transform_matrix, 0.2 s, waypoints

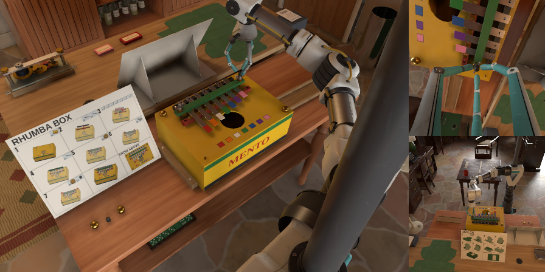R 647 -523 992, 1 0 -100, 94 -34 1, 22, tips 0 -17 200, 15 8 199, -15 9 200. Base. Camera -12 245 1759, 49 -44 -76, -66 -75 0
matrix: 0.336 0.942 0.006 0.647 0.942 -0.336 0.002 -0.523 0.004 0.005 -1.000 0.992; gripper: 0.022; thumb: 0.000 -0.017 0.200; index: 0.015 0.008 0.199; middle: -0.015 0.009 0.200
base: 0.000 0.000 0.000

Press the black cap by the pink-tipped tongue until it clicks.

matrix: 0.337 0.942 0.007 0.647 0.942 -0.337 0.000 -0.523 0.002 0.006 -1.000 0.994; gripper: 0.023; index: 0.016 0.009 0.199
